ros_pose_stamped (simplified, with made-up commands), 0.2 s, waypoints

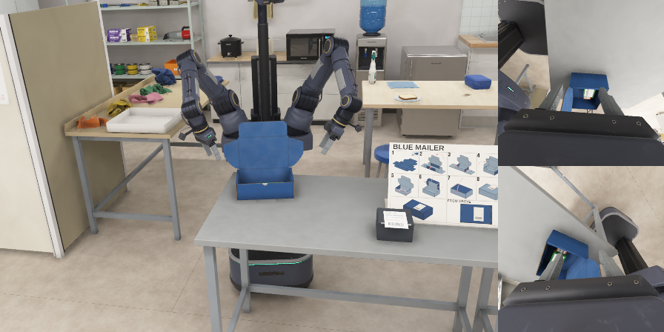R 502 -232 181, -12 32 -94, -83 -55 -8, 69. L 468 239 180, -1 -50 -87, 100 -2 0, 70. Base. Camera 2368 -19 912, -92 -3 -39, -1 100 -5
right_pose: {position: {x: 0.5024, y: -0.2324, z: 0.1813}, orientation: {x: -0.870, y: 0.462, z: 0.127, w: 0.114}}
right_gripper: {position: 0.0695}
left_pose: {position: {x: 0.4683, y: 0.2385, z: 0.1802}, orientation: {x: 0.689, y: 0.676, z: -0.185, w: 0.182}}
left_gripper: {position: 0.0696}
base: {forward: 0.0000, left: 0.0000, turn_left: 0.000}

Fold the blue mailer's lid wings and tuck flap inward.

right_pose: {position: {x: 0.4664, y: -0.2681, z: 0.1803}, orientation: {x: -0.696, y: 0.670, z: 0.184, w: 0.179}}
left_pose: {position: {x: 0.4683, y: 0.2387, z: 0.1802}, orientation: {x: 0.690, y: 0.676, z: -0.185, w: 0.181}}
base: {forward: 0.0000, left: -0.0001, turn_left: 0.000}
